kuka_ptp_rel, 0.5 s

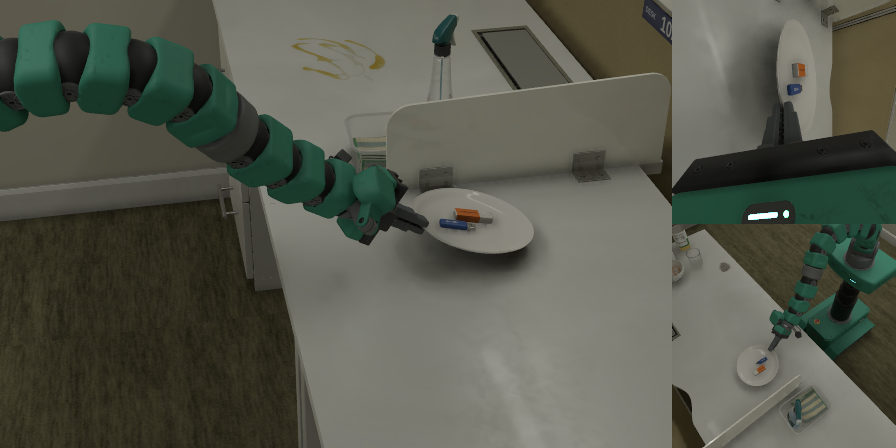R joints -28 16 22 23 2 -7 58, 796 141 815, 81 17 -57, 56 7 82, 3. Torso joints 223. Camera 412 -1274 1778, 15 82 -55, 98 -18 -1

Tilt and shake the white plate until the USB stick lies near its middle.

PTP_REL {A1 -2.60, A2 1.33, A3 4.82, A4 1.12, A5 -15.19, A6 -5.17, A7 4.94}
GRIP(0.0)
